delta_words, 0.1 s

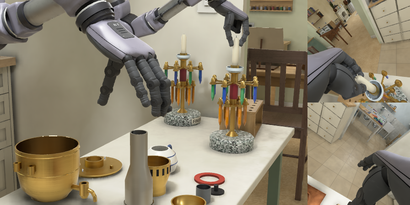R -33 174 772, 0 100 0, 88 0 -47, 96, tips 15 -12 123, 26 105 124, 5 106 125, -16 106 122, -40 102 103. L 270 147 1570, 1 100 -3, -97 1 -24, 13, tips 15 -32 125, 22 -61 125, 5 -59 125, -12 -43 56, -28 -40 50. Base. Camera 506, 0 22 98, 100 -1 0

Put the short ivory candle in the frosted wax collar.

R right 0t500500500 L down 4 tipaway 0 close 13t502477491i499515495m500509496r500500500l500500501
